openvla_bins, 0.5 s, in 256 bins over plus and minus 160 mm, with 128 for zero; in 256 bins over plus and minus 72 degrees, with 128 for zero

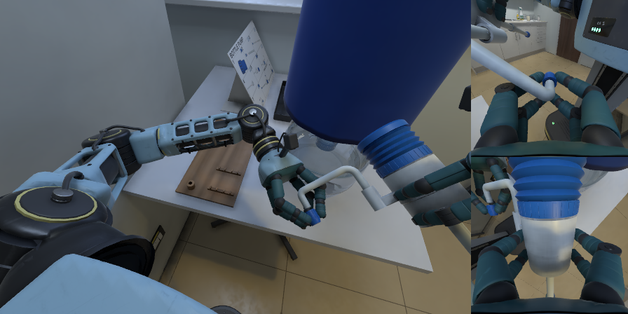R 276 53 296, -9 46 89, 92 -30 25, 63, tips 18 -40 131, 19 39 131, -19 39 131, -19 -39 131. L 126 105 375, 39 80 -45, -91 27 -32, 13, tips 19 15 130, 19 -15 130, -19 -7 131, -19 4 131. Base. Head 35 48. Camera 1311, 0 -67 -74

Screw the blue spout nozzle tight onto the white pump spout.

128 128 128 128 128 128 110 128 128 128 128 128 128 128 128 128 128 128 128 127 124 130 128 128 128 0 128 128 128 128 128 128 128 128 128 128 128 128 128 128 128 128 128
